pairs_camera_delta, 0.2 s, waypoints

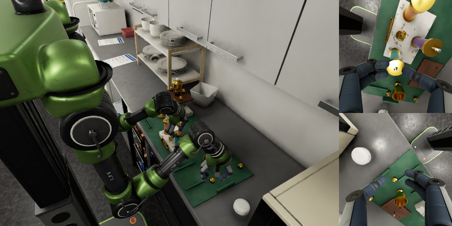R 178 254 803, 0 79 61, -99 -8 11, 40, tips 0 -29 146, 12 28 147, -12 28 147. L 40 101 1026, 4 78 62, 74 -44 51, 24, tips 0 21 130, 12 -20 130, -12 -21 131. Base. Camera 1856, -1 -78 -62

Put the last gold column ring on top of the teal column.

R: position x=+18 y=-37 z=+61 rotation rx=+0.4 ry=-7.0 rz=-5.8 grip=+1 thumb thumb_x=+0 thumb_y=-1 thumb_z=+0 index index_x=+0 index_y=+0 index_z=+0 middle middle_x=+0 middle_y=+0 middle_z=+0 | L: position x=+0 y=+9 z=+7 rotation rx=+0.0 ry=+0.1 rz=+0.0 grip=-15 thumb thumb_x=+0 thumb_y=-5 thumb_z=-3 index index_x=+0 index_y=+4 index_z=-2 middle middle_x=+0 middle_y=+4 middle_z=-2 | base forward=+0 left=+0 turn_left=+0.0
